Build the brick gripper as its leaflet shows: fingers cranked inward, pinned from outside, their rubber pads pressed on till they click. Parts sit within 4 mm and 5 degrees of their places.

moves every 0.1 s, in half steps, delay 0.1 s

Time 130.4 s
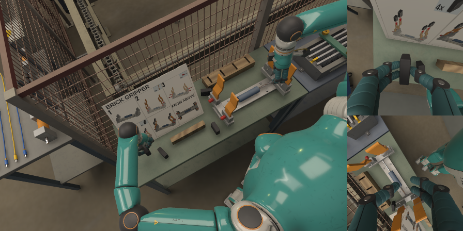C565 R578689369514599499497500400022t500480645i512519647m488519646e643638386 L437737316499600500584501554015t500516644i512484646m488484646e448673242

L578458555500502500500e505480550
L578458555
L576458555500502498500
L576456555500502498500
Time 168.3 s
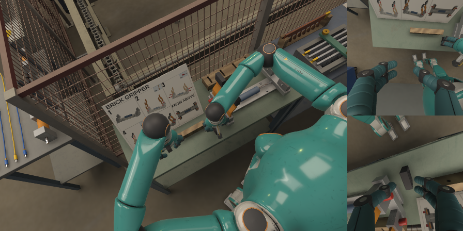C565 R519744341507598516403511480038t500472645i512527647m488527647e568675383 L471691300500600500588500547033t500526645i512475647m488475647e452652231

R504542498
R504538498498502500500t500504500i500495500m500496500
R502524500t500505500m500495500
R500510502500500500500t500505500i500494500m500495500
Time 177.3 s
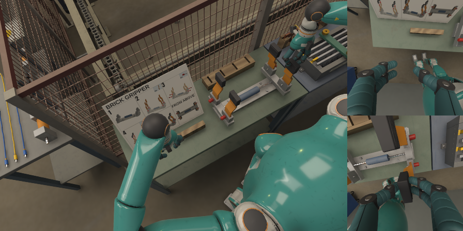C565 R602704393498599485595507530016t500482645i512514646m488518646e672648371 L471691300500600500588500547033t500526645i512475647m488475647e452652231

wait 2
Rt500524489i500481492m500481493
Rt500511496i500491497m500491497 L500502500
Rt500499500i500501500m500501500
Rt500498500i500502500m500502500
Rt500497500i500503500m500503500
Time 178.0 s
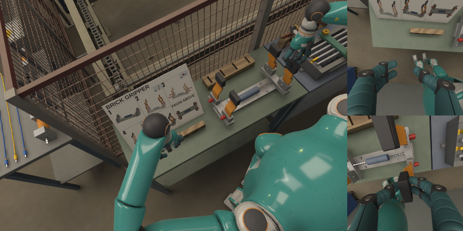C565 R602704392498599485595506530019t500481645i512515647m488519647e672648371 L471691300500600500588500547033t500526645i512475647m488475647e452652231

R498500500t500497500i500503500m500503500
Rt500494500i500508500m500505500
Rm500503500
Rt500496500m500502500
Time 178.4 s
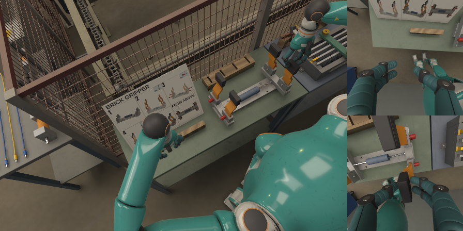C565 R602704393498599485595506530029t500476645i512521647m488523647e672648371 L471691300500600500588500547033t500526645i512475647m488475647e452652231

hold
Rt500501500
Rt500501500
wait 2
R498482500
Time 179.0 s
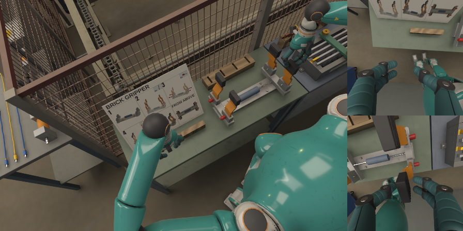C565 R602704393498599485595507530033t500474645i512524647m488524647e672648371 L471691300500600500588500547033t500526645i512475647m488475647e452652231

R498462498
R502448502
R510442505
R517452509
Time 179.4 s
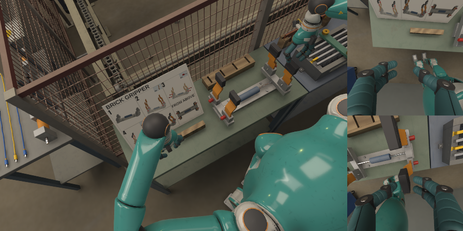C565 R603694393498599485595506530033t500474645i512524647m488524647e672647371 L471691300500600500588500547033t500526645i512475647m488475647e452652231

R519470509
R512486505
hold
hold
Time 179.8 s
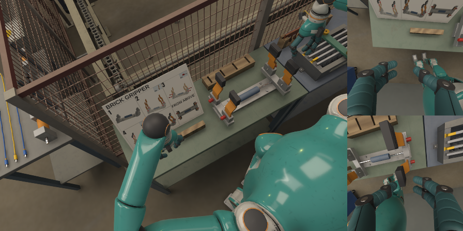C565 R605689394498599485595506530033t500474645i512524647m488524647e673647370 L471691300500600500588500547033t500526645i512475647m488475647e452652231

hold
hold
hold
hold
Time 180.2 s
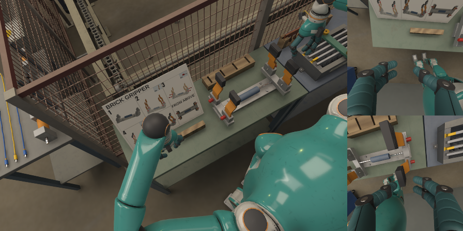C565 R605689394498599485595506530033t500474645i512524647m488524647e672647370 L471691300500600500588500547033t500526645i512475647m488475647e452652231

hold
hold
hold
hold
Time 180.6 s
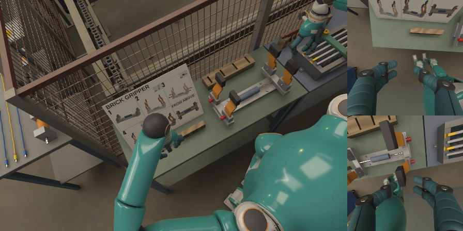C565 R605689394498599485595506530033t500474645i512524647m488524647e672647370 L471691300500600500588500547033t500526645i512475647m488475647e452652231

done
